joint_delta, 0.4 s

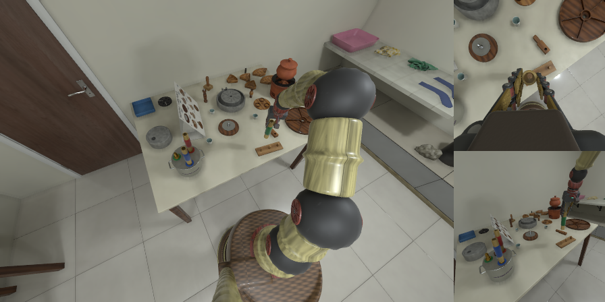R joints 14 13 34 89 -1 22 1, 677 -163 1091, 36 -9 -93, -25 -97 0, 30. Torso joints 348. Camera 47 182 1826, 53 -6 -85, -11 -99 0

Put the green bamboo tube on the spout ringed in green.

R426433481538503549496470
